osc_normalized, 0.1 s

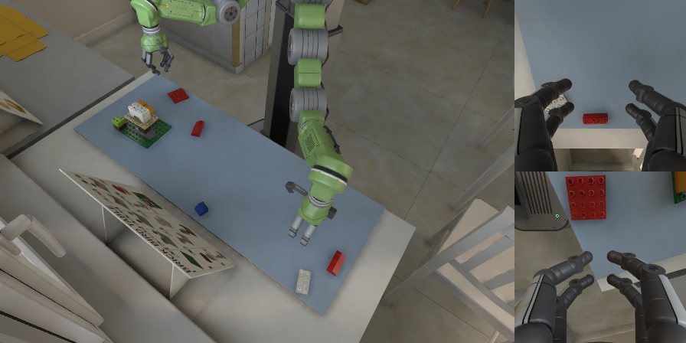R 427 -196 95, 1 0 -100, 100 2 1, 18, tips 18 -17 147, 18 17 147, -18 17 146, -18 -17 146. L 361 645 105, -1 -2 -100, -94 -34 2, 75, tips 19 45 147, 18 -46 147, -18 -46 147, -18 46 147. Base. Camera 743 884 919, -36 -46 -81, -83 55 6

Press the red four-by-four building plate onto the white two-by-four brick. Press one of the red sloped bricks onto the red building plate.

[0.000, 0.000, 0.000, 0.000, 0.000, 0.000, 0.71, 0.000, 0.000, 0.000, 0.000, 0.000, 0.000, 0.000, 0.000, 0.000, 0.000, 0.000, 0.000, -0.033, 0.088, -0.021, 0.000, 0.000, 0.000, -0.20, 0.000, 0.000, 0.000, 0.000, 0.000, 0.000, 0.000, 0.000, 0.000, 0.000, 0.000, 0.000, 0.000, 0.000, 0.000]
